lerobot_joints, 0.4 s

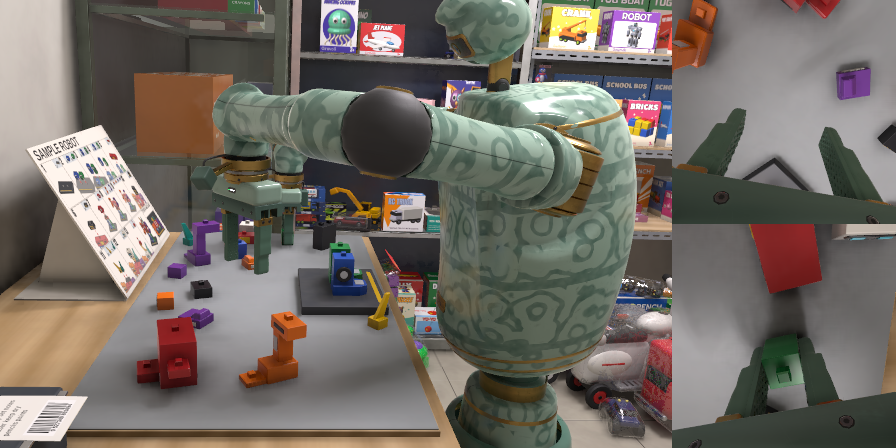R joints 98 68 -98 114 -125 98 9, 445 -335 28, 0 0 -100, 12 -99 0, 27. L joints 115 38 -100 101 -112 105 68, 502 168 137, 0 0 -100, 64 -77 0, 66. Torso joints 274. Base. Camera 436 1020 416, -7 -97 -25, -100 6 5
{"right_j1.pos": 97.7, "right_j2.pos": 67.9, "right_j3.pos": -97.6, "right_j4.pos": 113.7, "right_j5.pos": -124.7, "right_j6.pos": 97.7, "right_j7.pos": 9.4, "right_grip.pos": 24, "left_j1.pos": 114.7, "left_j2.pos": 37.5, "left_j3.pos": -99.8, "left_j4.pos": 100.6, "left_j5.pos": -111.9, "left_j6.pos": 105.4, "left_j7.pos": 68.1, "left_grip.pos": 60, "t1.pos": 273.8, "forward.pos": 0.0, "left.pos": 0.0, "turn_left.pos": 0.0}

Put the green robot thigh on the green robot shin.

{"right_j1.pos": 97.7, "right_j2.pos": 67.8, "right_j3.pos": -97.6, "right_j4.pos": 113.7, "right_j5.pos": -124.7, "right_j6.pos": 97.8, "right_j7.pos": 9.4, "right_grip.pos": 15, "left_j1.pos": 110.6, "left_j2.pos": 41.7, "left_j3.pos": -99.3, "left_j4.pos": 89.1, "left_j5.pos": -115.9, "left_j6.pos": 106.2, "left_j7.pos": 92.5, "left_grip.pos": 60, "t1.pos": 273.8, "forward.pos": -0.1, "left.pos": 0.0, "turn_left.pos": 0.0}
